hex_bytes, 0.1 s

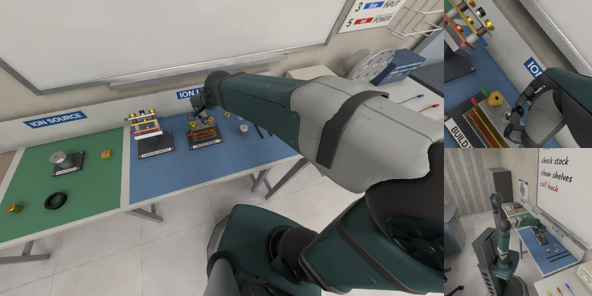R -81 430 402, -1 100 2, -53 -2 85, 6, tips 17 32 107, 18 60 109, 7 45 63. Base. Head 23 58. Camera 547, 0 85 53, 100 0 0

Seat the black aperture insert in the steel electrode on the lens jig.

7FA80B81A800800800FFF800800800800800800800800800800800800800800
